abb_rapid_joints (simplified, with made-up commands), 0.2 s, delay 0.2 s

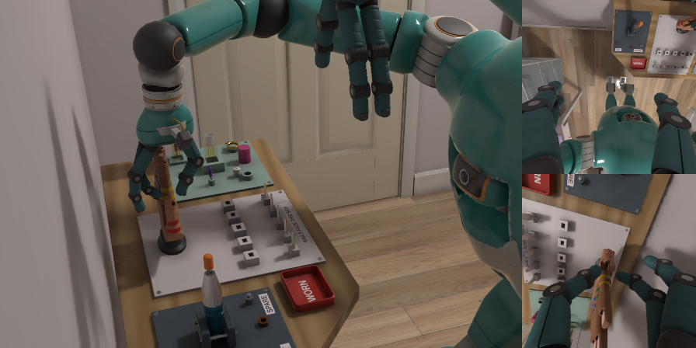R joints 123 59 -78 82 100 -92 33, 596 -160 936, 5 1 -100, 95 31 5, 39, tips 0 -19 145, 12 57 147, -12 18 146. L joints 163 64 -86 85 -48 114 -26, 417 139 1208, 0 0 -100, 0 -100 0, 126, tips 0 75 145, 12 -74 147, -12 -74 147. Torso joints 366. Base. Camera 668 794 1484, -20 -85 -49, -97 25 -5
T_ROB_R: MoveAbsJ [123.0,58.7,-78.4,81.7,100.4,-92.1,32.7], v10, fine, tool0;
T_ROB_R: g_MoveTo 39.4;
T_ROB_R: Set_thumb [0.0,-19.2,145.3];
T_ROB_R: Set_index [11.5,56.6,146.6];
T_ROB_R: Set_middle [-11.5,17.9,146.1];
T_ROB_L: MoveAbsJ [163.1,63.6,-86.0,84.7,-47.6,114.2,-26.2], v10, fine, tool0;
T_ROB_L: g_MoveTo 126.1;
T_ROB_L: Set_thumb [0.0,75.1,145.4];
T_ROB_L: Set_index [11.5,-74.0,146.5];
T_ROB_L: Set_middle [-11.5,-74.1,146.5];
Set_torso [366.2];
Set_base [0.0,0.0,0.0];

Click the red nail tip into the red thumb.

T_ROB_R: MoveAbsJ [124.1,62.9,-77.4,90.4,102.7,-93.3,32.3], v200, fine, tool0;
T_ROB_R: g_MoveTo 39.6;
T_ROB_R: Set_thumb [0.0,-19.1,145.3];
T_ROB_R: Set_index [11.5,57.1,146.4];
T_ROB_R: Set_middle [-11.5,17.8,146.2];
T_ROB_L: MoveAbsJ [163.1,63.6,-86.0,84.6,-47.6,114.2,-26.2], v10, fine, tool0;
Set_base [0.0,-0.1,0.0];
